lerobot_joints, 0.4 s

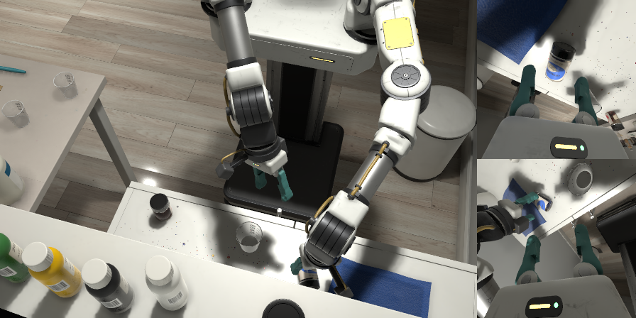R joints -12 34 15 94 3 31 48, 527 57 206, 27 30 -91, -40 -83 -39, 55. L joints 24 91 76 46 103 -79 44, 618 170 79, -3 -7 -100, 41 -91 5, 62. Torso joints 691. Camera 951 138 1029, -49 -17 -86, -28 96 -3
{"right_j1.pos": -11.9, "right_j2.pos": 34.4, "right_j3.pos": 14.8, "right_j4.pos": 93.8, "right_j5.pos": 2.5, "right_j6.pos": 30.7, "right_j7.pos": 47.8, "right_grip.pos": 76, "left_j1.pos": 24.4, "left_j2.pos": 91.1, "left_j3.pos": 75.8, "left_j4.pos": 46.0, "left_j5.pos": 103.3, "left_j6.pos": -79.0, "left_j7.pos": 44.3, "left_grip.pos": 86, "t1.pos": 691.4}

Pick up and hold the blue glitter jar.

{"right_j1.pos": -11.9, "right_j2.pos": 34.4, "right_j3.pos": 14.8, "right_j4.pos": 93.8, "right_j5.pos": 2.5, "right_j6.pos": 30.7, "right_j7.pos": 47.8, "right_grip.pos": 76, "left_j1.pos": 20.5, "left_j2.pos": 95.8, "left_j3.pos": 74.7, "left_j4.pos": 39.2, "left_j5.pos": 102.5, "left_j6.pos": -76.0, "left_j7.pos": 40.7, "left_grip.pos": 86, "t1.pos": 691.4}
